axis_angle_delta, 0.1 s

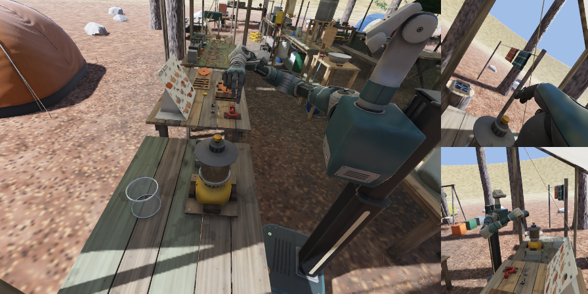R 452 -54 1136, -15 57 -81, -5 81 58, 96, tips 15 -12 123, 24 105 124, 6 106 125, -10 40 67, -21 39 60. Camera 329 628 1441, 19 -76 -62, -95 -30 8

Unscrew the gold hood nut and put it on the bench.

position: 0.5 4.6 0.2; rotation: -0.70 -0.29 0.66 8.0; thumb: 0.0 0.0 0.0; index: -0.1 0.0 0.0; middle: 0.0 0.0 0.0; ring: 0.0 0.0 0.0; little: 0.0 0.0 0.0
